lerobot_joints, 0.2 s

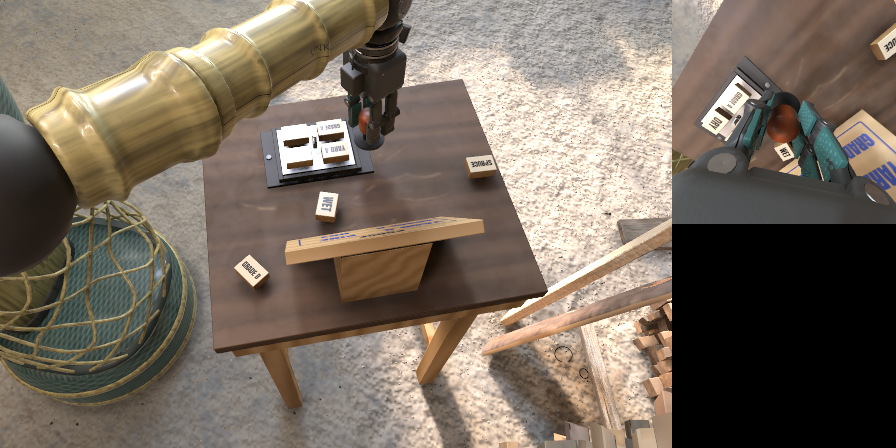R joints 109 10 67 82 -69 -75 -162, 792 132 111, 2 -1 -100, 74 -67 2, 34. Torso joints 598. Base. Camera 842 -423 753, -10 48 -87, 98 18 -1
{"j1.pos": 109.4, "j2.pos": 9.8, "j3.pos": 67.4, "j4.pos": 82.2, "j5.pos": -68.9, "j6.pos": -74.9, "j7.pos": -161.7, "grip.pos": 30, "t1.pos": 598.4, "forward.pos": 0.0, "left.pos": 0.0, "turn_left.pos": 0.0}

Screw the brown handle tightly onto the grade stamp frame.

{"j1.pos": 110.3, "j2.pos": 11.7, "j3.pos": 68.7, "j4.pos": 91.0, "j5.pos": -70.2, "j6.pos": -74.1, "j7.pos": -167.1, "grip.pos": 19, "t1.pos": 598.7, "forward.pos": 0.1, "left.pos": 0.0, "turn_left.pos": 0.0}
